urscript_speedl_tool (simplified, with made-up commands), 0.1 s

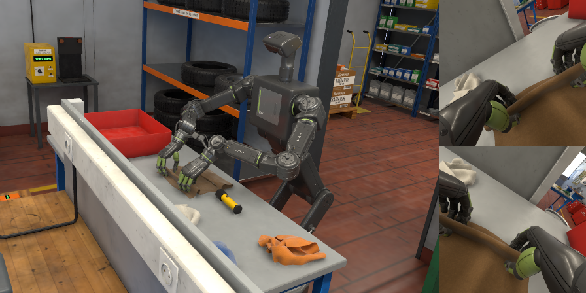R -157 804 1743, 8 99 -15, -82 -2 -58, 22, tips 15 29 124, 21 64 125, 4 68 124, -12 62 121, -28 64 109. L -71 804 1626, -11 98 14, 82 1 57, 22, tips 15 -30 124, 21 -65 125, 4 -68 124, -13 -62 122, -28 -65 109. Base. Camera 1670, 3 36 93, 100 -8 0

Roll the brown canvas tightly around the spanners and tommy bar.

right: speedl(in_tool([0.005, -0.017, 0.000, 0.00, 0.00, 0.00]), a=5)
right: rq_move(193)
right: set_thumb([-0.001, 0.014, 0.010])
right: set_index([0.000, -0.017, 0.000])
right: set_middle([0.000, 0.000, 0.000])
right: set_ring([0.000, -0.023, 0.000])
right: set_little([0.010, -0.021, 0.000])
left: speedl(in_tool([0.000, 0.003, -0.002, 0.00, 0.00, 0.00]), a=5)
left: rq_move(192)
left: set_thumb([0.000, -0.021, 0.001])
left: set_index([0.000, 0.023, 0.010])
left: set_middle([0.000, 0.000, 0.000])
left: set_ring([0.001, 0.016, 0.003])
left: set_little([0.000, 0.021, 0.000])
set_base([0.000, 0.000, 0.00])
